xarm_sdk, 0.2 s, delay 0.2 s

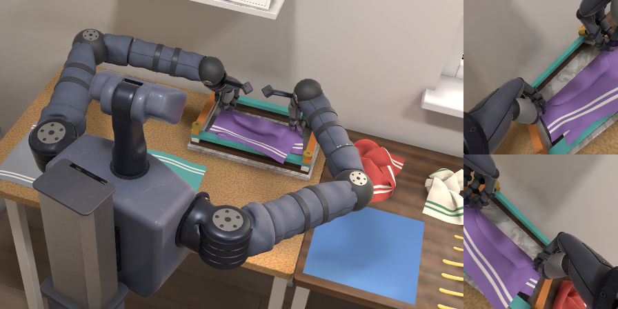R 659 -100 892, 0 0 -100, 91 42 0, 0, tips 16 37 125, 20 49 125, 5 49 125, -12 47 122, -27 73 109. L 605 83 888, -1 0 -100, -100 -7 1, 0, tips 16 -45 122, 20 -59 126, 4 -59 124, -12 -53 122, -28 -55 109. Base. Camera -729 -630 2144, 65 33 -69, 52 -85 8
right.set_servo_cartesian([659.0, -100.1, 892.0, -180.0, 0.0, 115.0])
right.set_gripper_position(0)
right.move_thumb(15.9, 36.7, 124.9)
right.move_index(20.5, 49.0, 125.1)
right.move_middle(4.9, 48.6, 125.1)
right.move_ring(-12.2, 46.7, 121.8)
right.move_little(-27.5, 72.9, 109.2)
left.set_servo_cartesian([605.3, 83.4, 888.2, 179.5, 0.0, -85.8])
left.set_gripper_position(0)
left.move_thumb(15.7, -44.7, 121.7)
left.move_index(19.5, -59.2, 125.9)
left.move_middle(4.4, -59.5, 124.1)
left.move_ring(-12.1, -53.2, 121.8)
left.move_little(-27.9, -55.3, 109.4)
base.move(0.0, 0.0, 0.0)

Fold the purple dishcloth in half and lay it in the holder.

right.set_servo_cartesian([683.4, -94.5, 875.5, -180.2, 0.1, 115.0])
right.set_gripper_position(1)
right.move_thumb(18.4, 67.0, 111.3)
right.move_index(19.2, 31.3, 117.3)
right.move_middle(4.7, 41.0, 121.0)
right.move_little(-27.5, 72.3, 109.2)
left.set_servo_cartesian([626.6, 89.6, 869.2, 179.7, 0.1, -85.8])
left.move_thumb(18.0, -63.3, 112.4)
left.move_index(19.6, -41.0, 118.7)
left.move_middle(4.1, -55.5, 122.4)
left.move_ring(-12.1, -53.1, 121.8)
left.move_little(-27.8, -55.3, 109.4)
